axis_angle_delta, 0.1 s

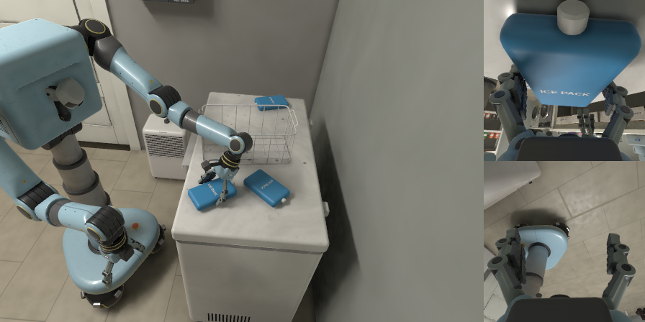R 514 -241 838, -1 0 -100, 0 -100 0, 104. L 592 109 860, -27 -39 -88, 85 -52 -3, 98. Camera 974 -476 1682, -30 66 -68, 89 46 5

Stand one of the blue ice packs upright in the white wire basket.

right position: 0.0 -0.1 0.0
left position: 0.1 -0.1 1.7; rotation: -0.12 -0.99 -0.04 0.7; gripper: 8.8
